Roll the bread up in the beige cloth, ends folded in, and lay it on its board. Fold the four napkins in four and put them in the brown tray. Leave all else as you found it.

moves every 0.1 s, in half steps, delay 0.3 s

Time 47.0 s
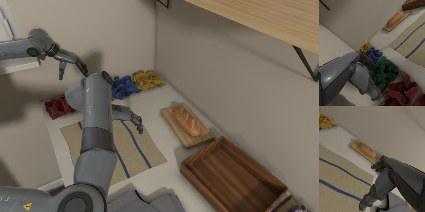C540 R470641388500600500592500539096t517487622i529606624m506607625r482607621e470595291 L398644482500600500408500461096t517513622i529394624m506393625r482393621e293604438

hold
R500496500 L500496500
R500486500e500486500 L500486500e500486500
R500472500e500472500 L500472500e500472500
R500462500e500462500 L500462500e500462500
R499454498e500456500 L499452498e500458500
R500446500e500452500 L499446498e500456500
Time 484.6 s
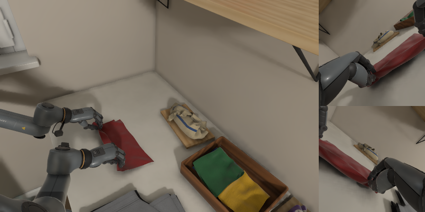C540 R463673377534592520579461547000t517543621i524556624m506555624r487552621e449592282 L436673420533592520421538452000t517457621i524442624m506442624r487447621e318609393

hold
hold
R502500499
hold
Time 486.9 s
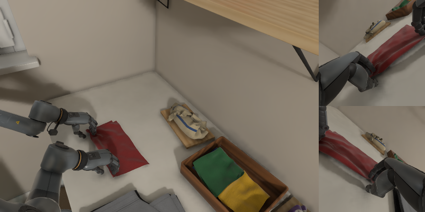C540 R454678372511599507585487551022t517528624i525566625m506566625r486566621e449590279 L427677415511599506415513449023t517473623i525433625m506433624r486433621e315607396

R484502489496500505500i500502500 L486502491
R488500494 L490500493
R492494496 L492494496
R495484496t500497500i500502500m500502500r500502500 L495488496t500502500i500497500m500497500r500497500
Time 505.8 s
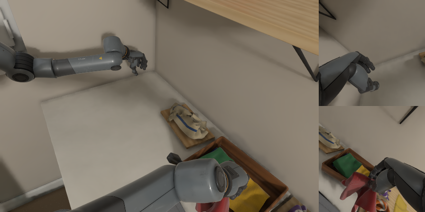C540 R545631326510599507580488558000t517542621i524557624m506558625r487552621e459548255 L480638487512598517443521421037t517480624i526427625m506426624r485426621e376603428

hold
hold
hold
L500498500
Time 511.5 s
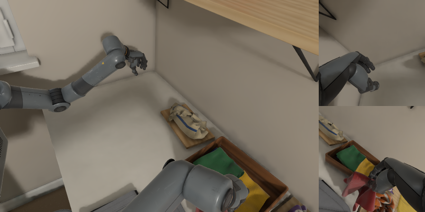C540 R546642323500600501581500559000t517542621i524557624m506558625r487552621e455591252 L480637487512598517443521420037t517480624i526427625m506426624r485426621e392651440

R519512515
R521510517
R522510519
R520510520
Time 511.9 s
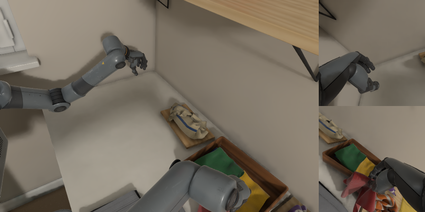C540 R549645325500600500581500559000t517542621i524557624m506558625r487552621e458593255 L480637487512598517443521420037t517480624i526427625m506426624r485426621e392651440

R520510520
R520510520
R520510520500500497500e512504526
R519510518502500496500e509502521
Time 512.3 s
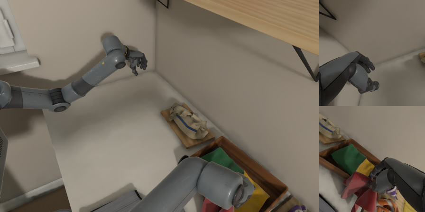C540 R554648329500600500581500559000t517542621i524557624m506558625r487552621e461595261 L480637487512598517443521420037t517480624i526427625m506426624r485426621e392651440

R519510518502500496500
R520510520502500496500
R520512520502500496500
R520512520
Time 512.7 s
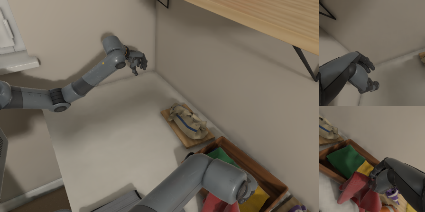C540 R558650333502600501581498559000t517542621i524557624m506558625r487552621e464596266 L480638487512598517443521420037t517480624i526427625m506426624r485426621e392651440

R517510519503500498500
R508506511
R502502503
hold
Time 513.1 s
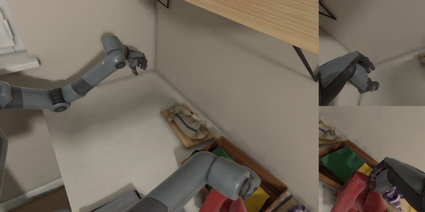C540 R563653338503600502581496559000t517542621i524557624m506558625r487552621e467599272 L480637487512598517443521420037t517480624i526427625m506426624r485426621e392651440

hold
hold
hold
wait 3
R510504500502500496500
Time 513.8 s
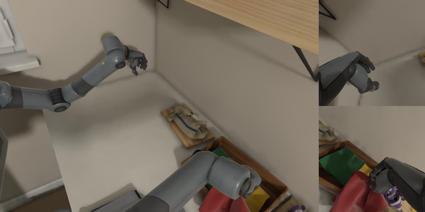C540 R564653339504600503581495559000t517542621i524557624m506558625r487552621e467600274 L480637487512598517443521420037t517480624i526427625m506426624r485426621e392651440

R519508498502500493500
R523510500505500494500
R523510500507500492500
R523510500506500491500
R522512499504500492500
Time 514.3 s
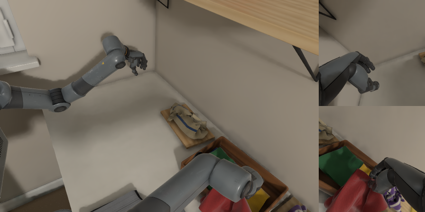C540 R566654339507600505580491559000t517542621i524557624m506558625r487552621e467601275 L480637487512598517443521420037t517480624i526427625m506426624r485426621e392651440

R521510501504500492500
R521510501506500491500
R521512504507502490500
R521512504507502490500
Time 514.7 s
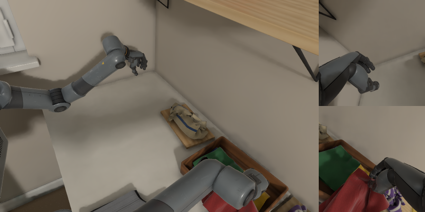C540 R572657339513599509580485558000t517542621i524557624m506558625r487552621e468604277 L480637487512598517443521420037t517480624i526427625m506426624r485426621e392651440

R520512507507500490500
R520512507507500490500
R518512507509500488500
R517512509509500488500
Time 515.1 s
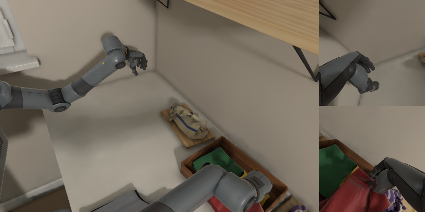C540 R577659340520597514579476557000t517542621i524557624m506558625r487552621e469607279 L480637487512598517443521420037t517480624i526427625m506426624r485426621e392651440

R517514509507500490500
R516514511507500490500
R514514512507500490500
R513514513507500490500
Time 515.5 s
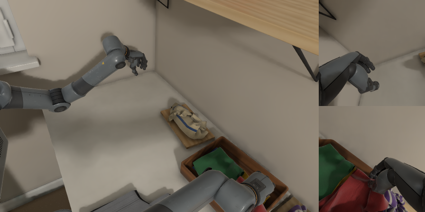C540 R581662342528594520576466555000t517542621i524557624m506558625r487552621e469612282 L480637487512598517443521420037t517480624i526427625m506426624r485426621e392651440

hold
R502502503
hold
hold
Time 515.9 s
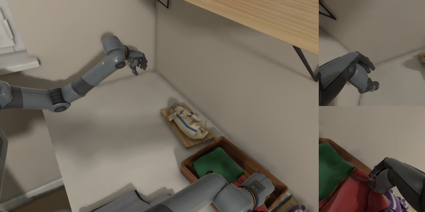C540 R584665345534591524574458553000t517542621i524557624m506558625r487552621e469616286 L480638487512598517443521420037t517480624i526427625m506426624r485426621e392651440

hold
R500504503500498500500
R498510507500496500500
R494514509501494502500
R496514511501494502500
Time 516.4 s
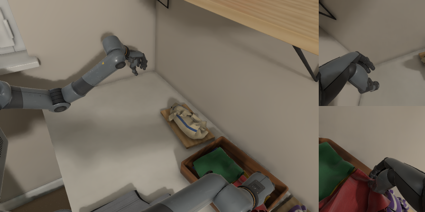C540 R584665345535591524573458553000t517542621i524557624m506558625r487552621e469616286 L480638487512598517443521420037t517480624i526427625m506426624r485426621e392651440

R496512511500494500500
R495510514
R495506514500496500500
R497506515500494500500
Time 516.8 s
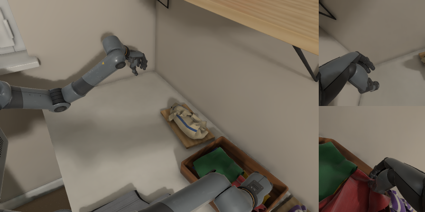C540 R584667347533591526572458556000t517542621i524557624m506558625r487552621e469618289 L480638487512598517443521420037t517480624i526427625m506426624r485426621e392651440

R497506515500494500500
R497506515500496500500
R497504515500496500500
R498502517500496500500
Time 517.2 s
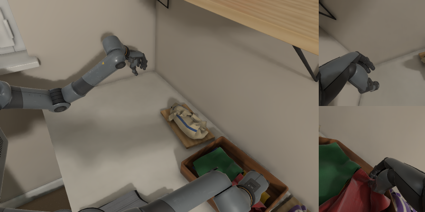C540 R583669350532591527569458558000t517542621i524557624m506558625r487552621e469620293 L480637487512598517443521420037t517480624i526427625m506426624r485426621e392651440

R499502516500496500500
R497506515500496500500
R497506510
hold
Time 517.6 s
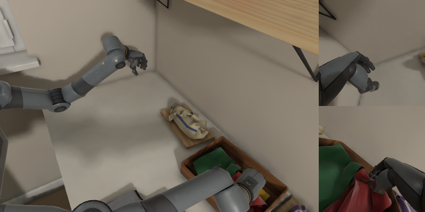C540 R582670354532591528567458561000t517542621i524557624m506558625r487552621e469620298 L480637487512598517443521420037t517480624i526427625m506426624r485426621e392651440

hold
hold
hold
R506486488498508501500
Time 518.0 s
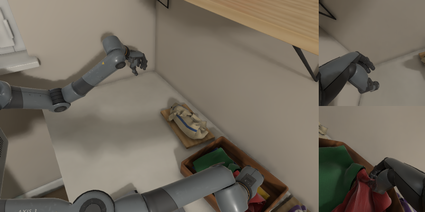C540 R582671356531591529566458562000t517542621i524557624m506558625r487552621e468620303 L480638487512598517443521420037t517480624i526427625m506426624r485426621e392651440

R505478476497514502500e507482434
R498478474498512504500e507472440
R496476478500508507500
R496470485500504510500
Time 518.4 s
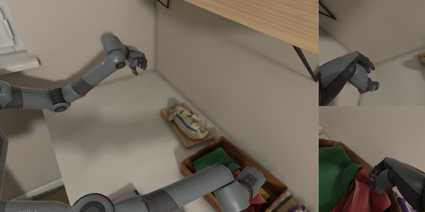C540 R583669354532591526570459559000t517542621i524557624m506558625r487552621e469618296 L480638487512598517443521420037t517480624i526427625m506426624r485426621e392651440

R494466489498502511500
R493462490497502510500
R490462490497502510500
R490460490498500511500
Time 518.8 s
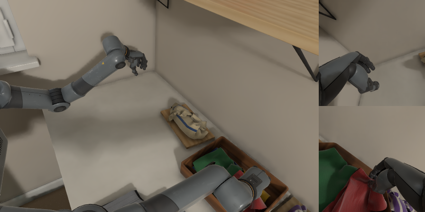C540 R582664350527593524574463556000t517542621i524557624m506558625r487552621e470614291 L480638487512598517443521420037t517480624i526427625m506426624r485426621e392651440

R488462491500498513500
R488462491501498512500
R487462493501498512500
R487464493500498513500
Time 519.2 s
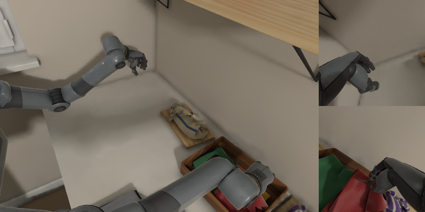C540 R579656348520595523577470556000t517542621i524557624m506558625r487552621e470609288 L480637487512598517443521420037t517480624i526427625m506426624r485426621e392651440

R488462491501498512500
R486464491501498512500
R484466489501498512500
R482466493501498512500
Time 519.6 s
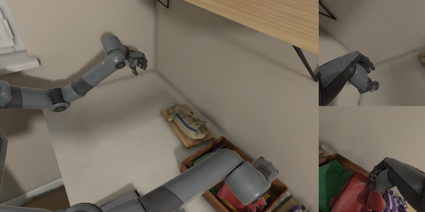C540 R576648346511597523579477557000t517542621i524557624m506558625r487552621e470605287 L480637487512598517443521420037t517480624i526427625m506426624r485426621e392651440

R481468492501498512500e495474494
R478468491504498512500e495478486
R476468491504498512500e495490481
R476470491503500510500
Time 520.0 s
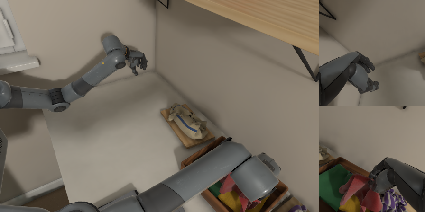C540 R573640344502597525580483558000t517542621i524557624m506558625r487552621e470601286 L480637487512598517443521420037t517480624i526427625m506426624r485426621e392651440

R476472491503500510500
R474474492504498512500
R472476493504498512500
R471480495502498509500
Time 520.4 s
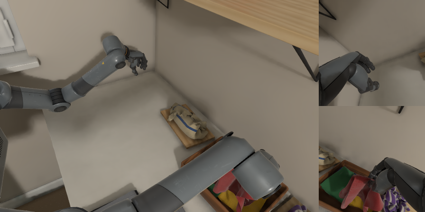C540 R567634342494596527581488558000t517542621i524557624m506558625r487552621e469598282 L480637487512598517443521420037t517480624i526427625m506426624r485426621e392651440

R468486497501500504500
R464492500501500504500
R462494499
R460498500
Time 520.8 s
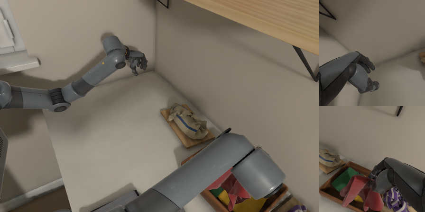C540 R561629341487595529581493559000t517542621i524557624m506558625r487552621e467596277 L480638487512598517443521420037t517480624i526427625m506426624r485426621e392651440

R460500500500500503500
R460498500501500504500
R460496500e480484467
R461496502e483486471
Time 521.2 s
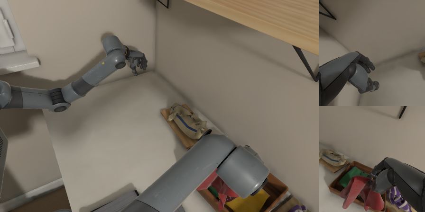C540 R553628341486595529581494559000t517542621i524557624m506558625r487552621e464594267 L480638487512598517443521420037t517480624i526427625m506426624r485426621e392651440

R461496502501498502500e485492474
R462498499501498504500
R464498500
R478498501
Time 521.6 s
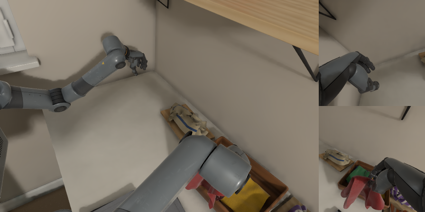C540 R544628341484594529581495559000t517542621i524557624m506558625r487552621e460592260 L480637487512598517443521420037t517480624i526427625m506426624r485426621e392651440

hold
R498500501
R500500500
hold
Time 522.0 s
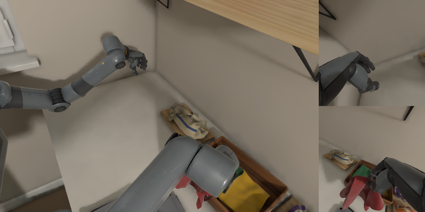C540 R538627341483594529581496559000t517542621i524557624m506558625r487552621e457591255 L480637487512598517443521420037t517480624i526427625m506426624r485426621e392651440

hold
hold
hold
hold
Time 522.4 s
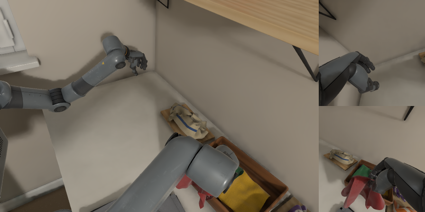C540 R538627341482594529581497559000t517542621i524557624m506558625r487552621e457591255 L480638487512598517443521420037t517480624i526427625m506426624r485426621e392651440

hold
hold
hold
hold
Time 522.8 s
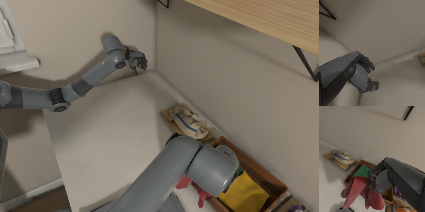C540 R538627341482594529581497559000t517542621i524557624m506558625r487552621e457591255 L480638487512598517443521420037t517480624i526427625m506426624r485426621e392651440

hold
hold
hold
hold
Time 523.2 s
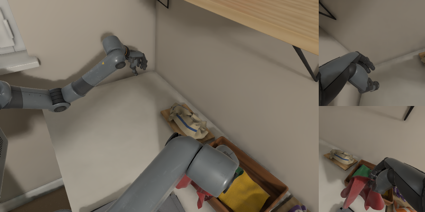C540 R538627341482594529581497559000t517542621i524557624m506558625r487552621e457591255 L480638487512598517443521420037t517480624i526427625m506426624r485426621e392651440

hold
hold
hold
hold
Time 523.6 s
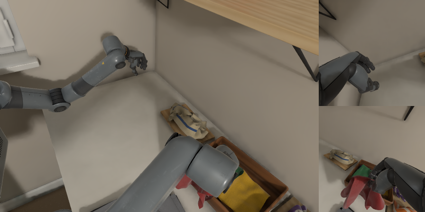C540 R538627341482594529581497559000t517542621i524557624m506558625r487552621e457591255 L480638487512598517443521420037t517480624i526427625m506426624r485426621e392651440

hold
hold
R486500511499502498500
R471500522496502498500
R465498527496500498500
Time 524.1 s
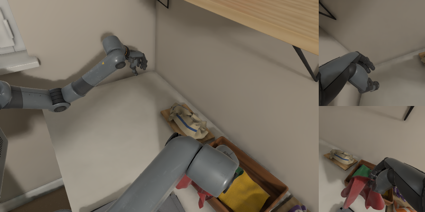C540 R538627341482594529581497559000t517542621i524557624m506558625r487552621e457591255 L480638487512598517443521420037t517480624i526427625m506426624r485426621e392651440

R467498525496500498500
R468502524496500498500
R468502524496500498500
R467500525494500499500
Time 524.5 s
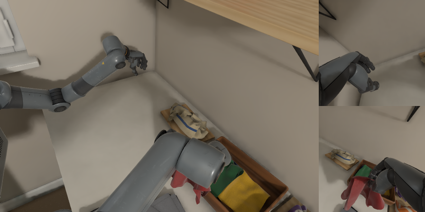C540 R532627346484595527581497559000t517542621i524557624m506558625r487552621e456590254 L480637487512598517443521420037t517480624i526427625m506426624r485426621e392651440

R467500525494500499500
R465500527496500498500
R467500525496500498500
R468500524496500498500e501492504
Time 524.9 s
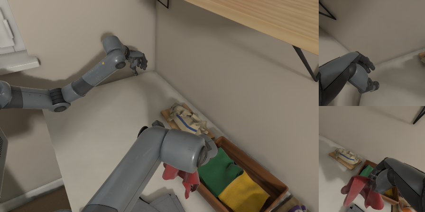C540 R526628350485596524581498559000t517542621i524557624m506558625r487552621e456589254 L480637487512598517443521420037t517480624i526427625m506426624r485426621e392651440

R468502524496500498500e501492504
R467502525496500498500e502494506
R465500527496500498500e503494508
R467500525496500498500
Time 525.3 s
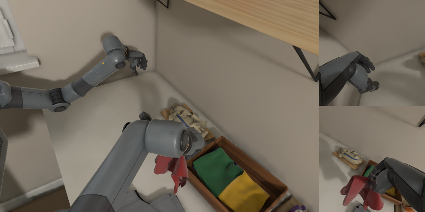C540 R519628355487597521581498559000t517542621i524557624m506558625r487552621e456588254 L480637487512598517443521420037t517480624i526427625m506426624r485426621e392651440

R468500524495500496500
R467500525493500498500
R467500525
R467500525496502498500
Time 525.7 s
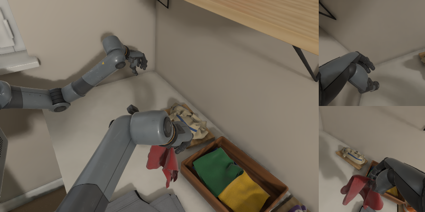C540 R511628361488598518581499558000t517542621i524557624m506558625r487552621e456587256 L480637487512598517443521420037t517480624i526427625m506426624r485426621e392651440

R467500525496502498500
R467502525496500498500
R467504525496500498500
R468506524496500498500
